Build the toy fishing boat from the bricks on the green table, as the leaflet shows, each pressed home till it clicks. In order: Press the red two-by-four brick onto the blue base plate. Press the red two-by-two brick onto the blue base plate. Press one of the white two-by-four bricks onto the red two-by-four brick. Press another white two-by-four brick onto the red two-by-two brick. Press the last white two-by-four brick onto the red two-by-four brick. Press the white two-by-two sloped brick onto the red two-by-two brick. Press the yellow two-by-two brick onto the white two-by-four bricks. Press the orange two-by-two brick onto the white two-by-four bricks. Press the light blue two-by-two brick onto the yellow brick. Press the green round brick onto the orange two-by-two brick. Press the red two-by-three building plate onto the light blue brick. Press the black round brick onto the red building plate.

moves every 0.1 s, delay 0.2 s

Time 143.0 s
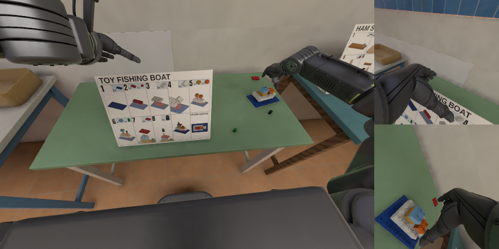C556 R603606382537592513466500594060t512490603i514588604m505537564r492534555l482532550e615559283 L458548333545567558579499439081t513510603i518411604m503411605r489410602l476412586e391512258

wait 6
R491502488500495500500t500506501i499499500
R481504477500489500500t500510499i499494497
R471505464500483501500t500513495i500489491
R464505456500479501500t500513488i500490488
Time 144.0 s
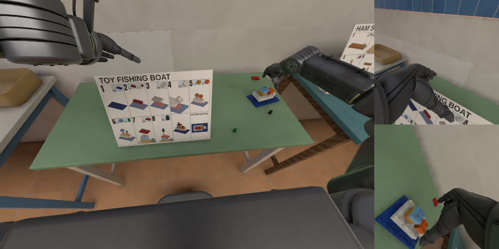C556 R603606381537592514466500594057t513491604i513584605m505536562r492534555l482532550e616559282 L458548333545567558579499439081t513510603i518411604m503411605r489410602l476412586e391512258

R460506451499477501500t500510491i500494493
R458506449499476501500t500506499i501496500m500500499r500500499
R457507448499476501500t500500498i500500498m500501500r499500500
R457508448499475501500t500501498i500500499
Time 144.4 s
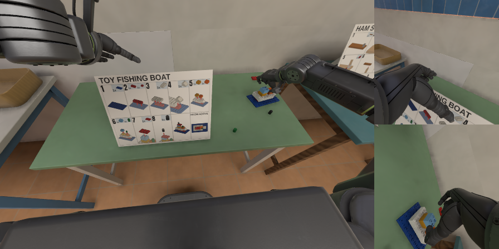C556 R593608370533592521448499585033t513508594i512571595m505536562r492534555l482532550e621559274 L458548333545567558579499439081t513510603i518411604m503411605r489410602l476412586e391512258

R457511448499475501500t501507498i501493499m500500499r500500499l501501499
R458513449499475501500t501514498i502485497m500500497r500500497l501500498
R459517450499475501500t500499498i500501498m500499500r500500501l500500501
R459521451499475501500t500501498i500499496m500499500r500500501l500500501
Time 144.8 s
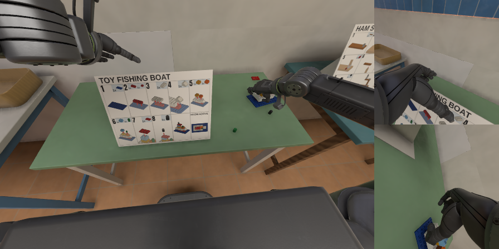C556 R579610354527592528427500569029t513511593i513568595m505537562r491534555l482533550e625559265 L458548333545567558579499439081t513510603i518411604m503411605r489410602l476412586e391512258

R461527453499475501500t499492498i499508498m500500502
R464532456499476501500r500500501
R472533465498479501500
R479530474499483501500t500498500
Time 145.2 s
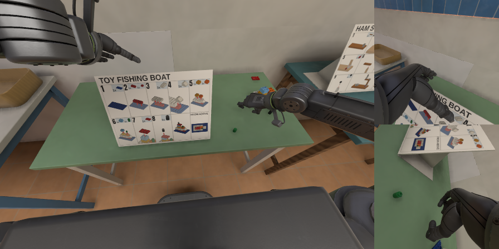C556 R567616340518592534412500547023t513515591i513564591m505536561r492534555l482533550e626559260 L458548333545567558579499439081t513510603i518411604m503411605r489410602l476412586e391512258

R488521484499489500500
hold
hold
hold
